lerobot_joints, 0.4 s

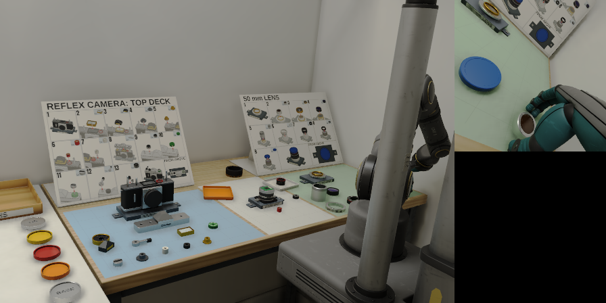R joints 62 41 -14 90 63 44 -99, 301 -453 12, 0 -1 -100, 95 -30 1, 48, tips 13 9 104, 18 70 105, 3 69 105. Torso joints 474. Base. Camera -487 790 499, 80 -54 -28, -55 -84 6
{"j1.pos": 61.9, "j2.pos": 41.1, "j3.pos": -14.2, "j4.pos": 89.9, "j5.pos": 62.8, "j6.pos": 44.0, "j7.pos": -98.9, "grip.pos": 60, "thumb_x.pos": 12.7, "thumb_y.pos": 8.7, "thumb_z.pos": 104.3, "index_x.pos": 17.7, "index_y.pos": 69.7, "index_z.pos": 105.2, "middle_x.pos": 3.5, "middle_y.pos": 69.0, "middle_z.pos": 105.1, "t1.pos": 473.7, "forward.pos": 0.0, "left.pos": 0.0, "turn_left.pos": 0.0}

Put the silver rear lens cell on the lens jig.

{"j1.pos": 61.6, "j2.pos": 40.3, "j3.pos": -14.5, "j4.pos": 90.2, "j5.pos": 62.1, "j6.pos": 44.4, "j7.pos": -98.1, "grip.pos": 52, "thumb_x.pos": 12.7, "thumb_y.pos": 14.7, "thumb_z.pos": 104.4, "index_x.pos": 17.7, "index_y.pos": 63.7, "index_z.pos": 105.2, "middle_x.pos": 3.4, "middle_y.pos": 63.8, "middle_z.pos": 105.3, "t1.pos": 473.3, "forward.pos": 0.0, "left.pos": 0.0, "turn_left.pos": 0.0}
